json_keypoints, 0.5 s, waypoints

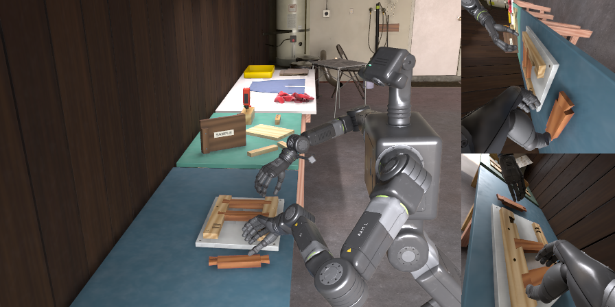R 404 -285 85, 25 8 -96, 64 74 23, 52, tips 15 13 125, 21 80 125, 4 80 125, -12 81 122, -28 83 110. L 435 80 66, 73 12 -67, -15 99 1, 57, tips 15 -11 125, 21 -83 125, 4 -83 126, -12 -83 122, -28 -85 109. Base. Camera 276 1369 842, 15 -93 -34, -99 -15 -4
{"right": {"points": [374.0, -294.5, 201.0, 381.5, -311.9, 77.2, 427.4, -259.0, 93.4], "thumb": [15.3, 13.0, 124.7], "index": [20.5, 79.5, 125.3], "middle": [4.0, 80.2, 125.3], "ring": [-12.0, 80.8, 121.8], "little": [-27.6, 82.7, 109.6]}, "left": {"points": [347.6, 65.4, 146.7, 429.4, 118.0, 66.5, 441.2, 41.9, 65.6], "thumb": [15.2, -10.9, 124.6], "index": [20.6, -82.8, 125.5], "middle": [4.2, -83.1, 125.5], "ring": [-12.5, -83.5, 121.7], "little": [-27.8, -85.2, 109.3]}, "base": [0.0, 0.0, 0.000]}

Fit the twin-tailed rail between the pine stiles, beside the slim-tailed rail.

{"right": {"points": [372.7, -294.5, 190.1, 380.3, -312.0, 66.3, 426.6, -259.0, 82.7], "thumb": [15.8, 12.8, 124.7], "index": [20.5, 79.6, 125.3], "middle": [4.1, 79.4, 125.3], "little": [-27.6, 82.0, 109.6]}, "left": {"points": [348.5, 65.2, 146.9, 430.1, 118.0, 66.6, 442.0, 41.6, 65.7], "thumb": [15.3, -10.6, 124.6], "middle": [4.3, -83.2, 125.5], "ring": [-12.5, -83.3, 121.7]}}
